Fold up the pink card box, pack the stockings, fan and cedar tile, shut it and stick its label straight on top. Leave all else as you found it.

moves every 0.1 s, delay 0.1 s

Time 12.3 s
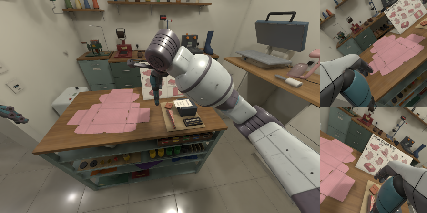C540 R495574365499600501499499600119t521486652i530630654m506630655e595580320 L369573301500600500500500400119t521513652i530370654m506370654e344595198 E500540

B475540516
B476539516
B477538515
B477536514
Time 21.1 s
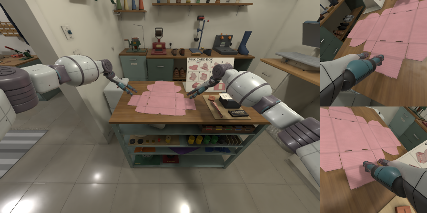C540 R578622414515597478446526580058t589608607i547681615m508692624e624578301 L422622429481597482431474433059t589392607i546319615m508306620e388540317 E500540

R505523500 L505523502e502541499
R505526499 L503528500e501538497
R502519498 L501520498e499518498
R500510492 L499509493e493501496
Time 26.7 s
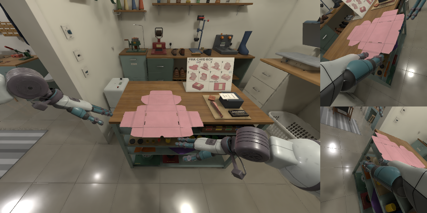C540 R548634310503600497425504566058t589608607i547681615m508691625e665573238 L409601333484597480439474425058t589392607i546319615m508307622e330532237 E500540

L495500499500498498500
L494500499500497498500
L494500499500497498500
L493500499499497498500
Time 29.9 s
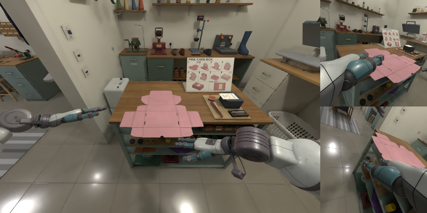C540 R548634310503600497425505566058t589608607i547681615m508691625e665573238 L414611340569572487468514406058t589392607i546319615m508307622e336585216 E500540

L529501515502502491500e511523519
L529501515503503493500e512522520
L529502515504504495500e513522522
L529501514505505497500e512518524
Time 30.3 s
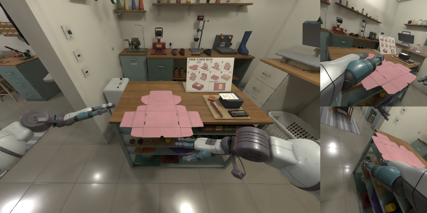C540 R548634310503600497425505566058t589608607i547681615m508691625e665573238 L425611345575564486466519408058t589392607i546319615m508307622e339592222 E500540

L528502514505506499500e511514526
L526502514506507501500e511512527
L525501513507508503500e512510528
L524502513508509505500e511507529
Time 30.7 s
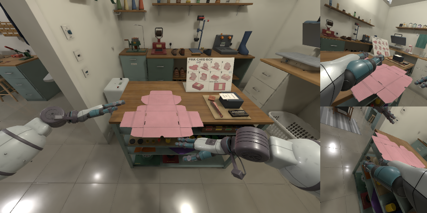C540 R548634310503600497425505566058t589608607i547681615m508691625e665573238 L436612351575564483458526413058t589392607i546319615m508307622e344598233 E500540

L524501513509509506500e511504530
L524501513509509506500e510501530
L523499513509510506500e511500530
L522499513509510506500e511498530
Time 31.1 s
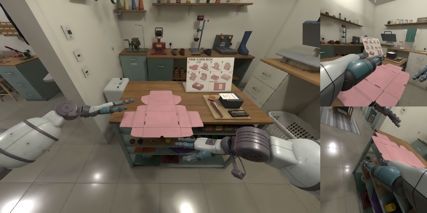C540 R548634310503600497425505566058t589608607i547681615m508691625e665573238 L447613357567572482444533424058t589392607i546319615m508307622e350601249 E500540

L523498512509509506500e511497530
L522498512509509507500e510495530
L522497512509509507500e511494530
L521496512509510507500e511492530
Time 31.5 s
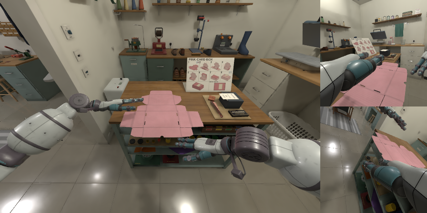C540 R548634310503600497425505566058t589608607i547681615m508691625e665573238 L455613361558579482432535435058t589392607i546319615m508307622e353600258 E500540

L520496511508509507500e511491529
L519495511508509508500e511490528
L517494511508509508500e511488527
L516494511508509507500e510487526
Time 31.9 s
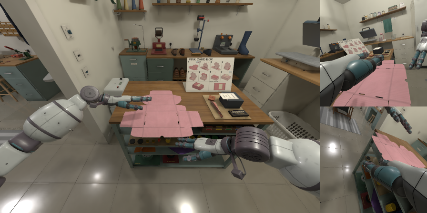C540 R548634310503600497425505566058t589608607i547681615m508691625e665573238 L462612366547587485421534450058t589392607i546319615m508307622e358596270 E500540

L515495511508509507500e510487524
L514494510508508507500e509486523
L513493510508508508500e509485522
L511494510508508508500e509485521
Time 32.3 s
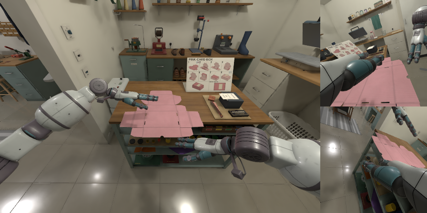C540 R548634310503600497425505566058t589608607i547681615m508691625e665573238 L469609371535593490411529465058t589392607i546319615m508307622e363589282 E500540

L509493510507508508500e509484520
L508494510507507507500e508484518
L507494509507506507500e507484516
L505493509507506507500e507485515
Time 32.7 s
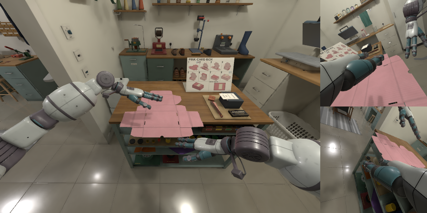C540 R548634310503600497425505566058t589608607i547681615m508691625e665573238 L472608375525597496406523477058t589392607i546319615m508307622e366584289 E500540

L504493509506506507500e507485515
L504494508505506507500e507486514
L503494507505505507500e506486512
L502494507505505506500e505486510
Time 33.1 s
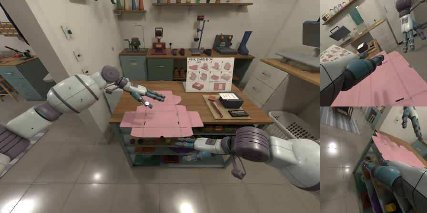C540 R548634310503600497425505566058t589608607i547681615m508691625e665573238 L473605379515599502402515487058t589392607i546319615m508307622e369578295 E500540

L501494507505504505500e504487509
L501495507504504505500e505489509
L501495506504503505500e505490508
L501495505503503505500e505492507
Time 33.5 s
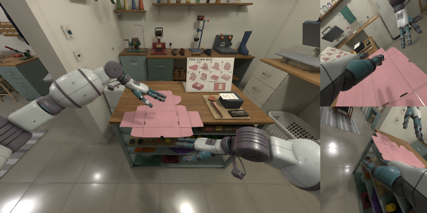C540 R548634310503600497425505566058t589608607i547681615m508691625e665573238 L474603382507599508400508494058t589392607i546319615m508307622e371573299 E500540

L500495504503503504500e503491506
L500497504502502503500e502494504
L499497504502502502500e501493503
L500498502502502502500
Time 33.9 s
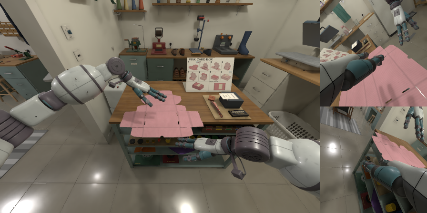C540 R548634310503600497425504566058t589608607i547681615m508691625e665573238 L474601384501599513400502498058t589392607i546319615m508307622e372569301 E500540

L500498501
hold
hold
L500500501
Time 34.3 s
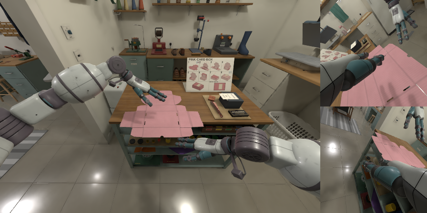C540 R548634310503600497425504566058t589608607i547681615m508691625e665573238 L474601385500599514400500500058t589392607i546319615m508307622e372569302 E500540

hold
hold
hold
Lt510516508i497502502
Lt510561529i492506507m499508506
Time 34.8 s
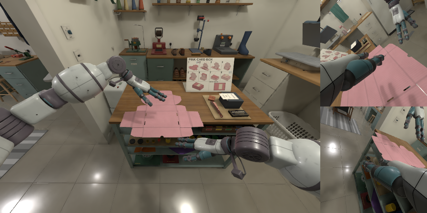C540 R548634310503600497425504566058t589608607i547681615m508691625e665573238 L474601385500599514400500500062t591396609i546320616m508307622e372569302 E500540

Lt482603537i487515512m498521509
Lt435622517i488515510m498528509
Lt428587498m499520501
Lt451547485i497506503
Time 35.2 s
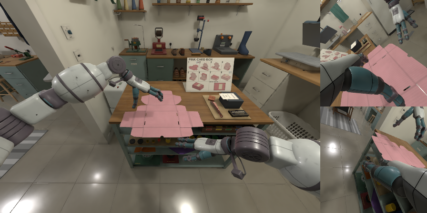C540 R548634310503600497425504566058t589608607i547681615m508691625e665573238 L474601385500599514400500500119t555514646i532336628m506334634e372569302 E500540

Lt480519488m500503498
Lt495509491
Lt497503495
R499503499 L500501500t499494505i500502502m499503502
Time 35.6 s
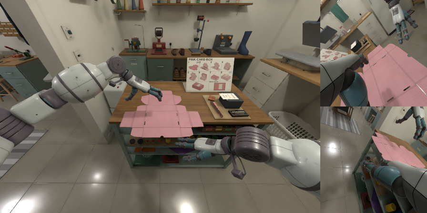C540 R548634310503600497425504566058t589608607i547681615m508691625e665573238 L474601385500599514400500500119t523544631i530340630m506339631e372569302 E500540

R493513498501502501500 L502507500t499489510i500506506m499506506
R485523497502505502500 L503512499t500489509i500509508m500509508
R480528498502506502500 L504516499t500490506i500511509m500510509
R479526501502506501500e487532507 L504515500t500491506i500511509m500511509
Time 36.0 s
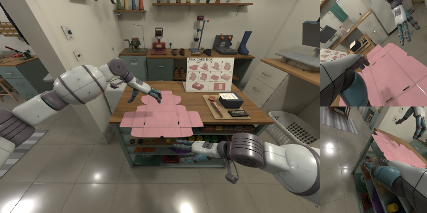C540 R543642309501600498429502570058t589608607i547681615m508691625e663581238 L474605385500599514400500499119t521532641i530349639m506349640e373571302 E500540

R480519507502505501500 L505516500i500511508m500511508
R483511513 L504515500i500511508m500511508
R486504518501502500500 L504515500t500498501i500511507m500511507
R489501518 L504515500t500498500i500510506m500510506
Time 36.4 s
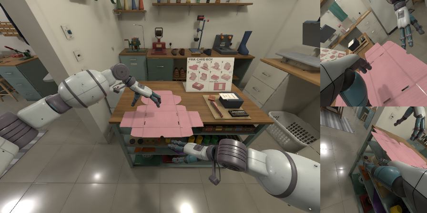C540 R536647313500600499432500574058t589608607i547681615m508691625e658590242 L476610385500599514400500499119t521525646i530361648m506361650e374573301 E500540

R493500511500500500500 L504516499t500496502i500505503m500505503
R497500504 L504515499t500494504i500504502m500503502
L504515499500500501500t500491505e502503500
L504515500t500492502i500507503m500505501e503502501
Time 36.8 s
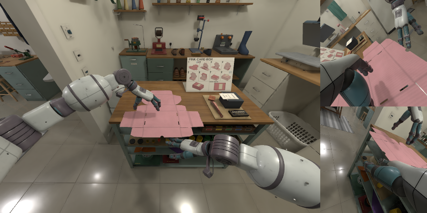C540 R534647317500600499433501574058t589608607i547681615m508691625e655594246 L478616385500599514400500499119t521520649i530369653m506369654e375576301 E500540

L504515500t500498500i500501500m500501500
L504516500t500498501
L504515500t500490503i500503501m500503500
L503514500t500502500i500495499m500499500
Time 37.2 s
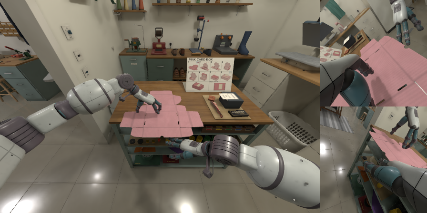C540 R534647317500600499433500574058t589608607i547681615m508691625e655594246 L479623385499599514400499499119t521514651i530376655m506370654e376578301 E500540

L502514500t500502500
L501514500i500494498
L500514501
L499513501
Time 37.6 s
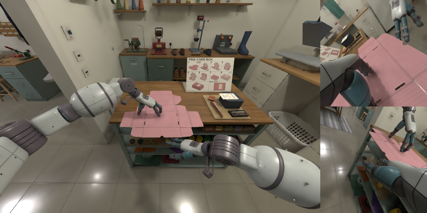C540 R534647317500600500433500574058t589608607i547681615m508691625e655594246 L480629385499599514400499500119t521514652i530372654m506370655e377581301 E500540

L499513501
R500498500 L499516501
R501487502 Li500497499
R501476505 L500514501t501500500
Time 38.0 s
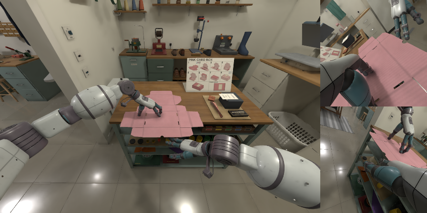C540 R534645317500600500433500574057t589608607i547681615m508691625e655594247 L480631386502599515400502500119t520514652i530372654m506370654e377584301 E500540

R500471508
R500471512m499505493 Li500498499
R499471518m498507490
R499474523m498509488 Lm500499502
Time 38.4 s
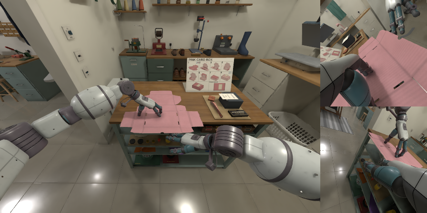C540 R534635319501600499432501574056t589608607i547681615m509688628e655592250 L480631386502599515400502500119t521515651i529371654m506370653e377583300 E500540

R499480528m498509486 Li501497499
R499486532m498509486 Lt502499501
R500492534m498509485e492500518
R500497535m497509484
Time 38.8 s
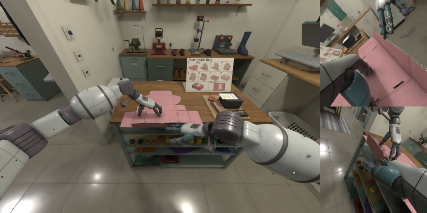C540 R534628329501600499432501573057t589608607i547681615m509690626e652591258 L480630386503599515400503499119t521514652i530370653m505370654e377584300 E500540

R500503533m496509484 Lt502499500
R500508529m495506487
R500511523m495503494
R500509514m496501499 Lt504500500m501499501
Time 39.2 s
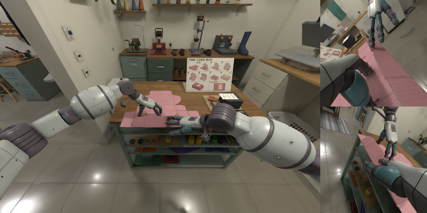C540 R534629340500600500432500573062t589608607i547681615m509699610e649593263 L480630386503599515400503499119t521514651i530370653m505370654e377584300 E500540

R501499495m496499503 Lt503500500
R501488478m496497506 L499513501t502499501m501499502
R500483467498502499500m497495509 L499509500t501502499i501493496m501495500
R497481467496503498500 L499501500498499503500t501494502i500502501m501502501e501492505
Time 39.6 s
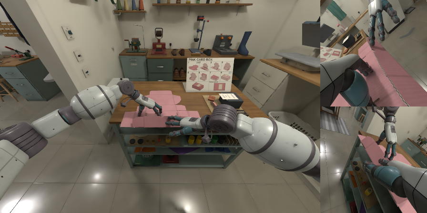C540 R534627336500600501432500574061t589608607i547681615m506698613e650592262 L480630386503599515400503500119t522514652i530370653m506369655e377583300 E500540

R492472477491507496500m500497505 L497483501496498502500t500491501i500507501m501506500
R488462490487511493500m500499503e478496545 L493467503494496501500t500488502i500510502m501510500
R481461505485513492500m501500501 L486465506491493498500t499489500i500510500m500511499
R475468517485512492500m502499501 L479478509488491496500t500491500i500510500m500510500
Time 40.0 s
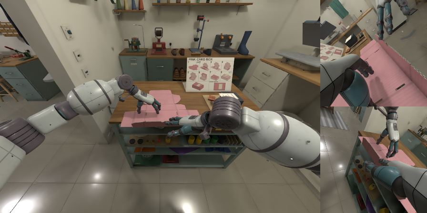C540 R530613328506599486443515581060t589608607i547681615m506695619e643590274 L477620386502600508400502494101t521501654i530380655m506379654e376578301 E500540

R470475528485512492500m502499501 L476487511486490494500t500497500i500504500m500505500
R468478535485512491500 L476491512485489494500t500498500i500504500m500505500
R467480537486512491500e442485561 L476492512486489494500i500501500m499500500
R467481537486512491500e451465556 L476491511486489494500t501485500i500510501m500504500
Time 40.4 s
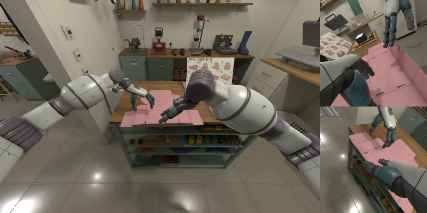C540 R520605337512593466458536584058t589608607i547681615m507691624e627589293 L469616389510599491402508480090t521497654i530386655m506386654e375577301 E500540

R467481537487512492500e460447551 L476491510486489494500t500500499i500501500m500502500
R471482534488511493500e466444542 L476491510486489494500t500496500i500504500m500504500
R482489521493507496500e479464524 L476492510486489494500t500506500i500498499m500501500
R494495508 L476491511486489494500t500504500
